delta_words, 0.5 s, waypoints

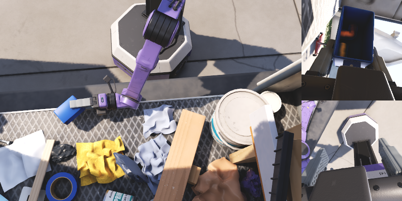R -222 491 554, 0 100 0, -77 0 64, 94. L -279 977 298, -99 -3 -14, 5 -99 -13, 60. Camera 1130, 1 95 31, 100 -1 0

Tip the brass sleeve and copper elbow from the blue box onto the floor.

R right 0 tipaway 0 L right 6 down 7 away 5 tipaway 21 ccw 4 tipright 4 close 5
